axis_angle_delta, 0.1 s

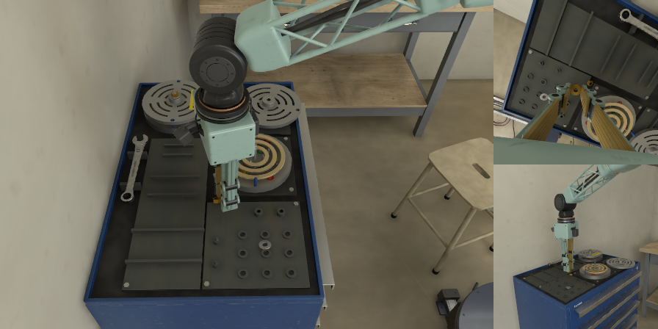R 1025 -66 74, 1 0 -100, 28 -96 0, 28. Camera 991 469 763, -1 -67 -74, -100 1 0

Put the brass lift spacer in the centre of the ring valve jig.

position: -0.9 -2.0 3.4; rotation: 0.29 0.95 -0.07 0.3; gripper: 2.2
